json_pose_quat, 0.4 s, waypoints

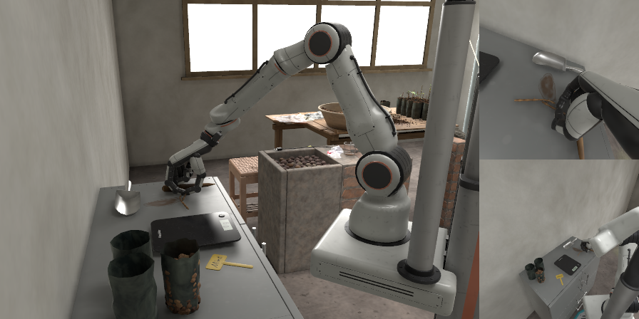R 660 74 800, -8 15 -99, 88 47 0, 0, tips 25 55 154, 27 74 156, 9 64 90, -14 60 80, -31 59 72. Camera -86 990 1297, 48 -82 -30, -87 -50 -1
{"arm": {"position": [0.660, 0.074, 0.800], "rotation": [0.074, -0.514, -0.853, -0.044], "gripper": 0.000, "thumb": [0.025, 0.055, 0.154], "index": [0.027, 0.074, 0.156], "middle": [0.009, 0.064, 0.090], "ring": [-0.014, 0.060, 0.080], "little": [-0.031, 0.059, 0.072]}}

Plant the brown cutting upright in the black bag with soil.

{"arm": {"position": [0.654, 0.088, 0.829], "rotation": [0.060, -0.480, -0.874, -0.042], "thumb": [0.025, 0.059, 0.153], "index": [0.027, 0.071, 0.155], "ring": [-0.015, 0.062, 0.079], "little": [-0.030, 0.059, 0.072]}}
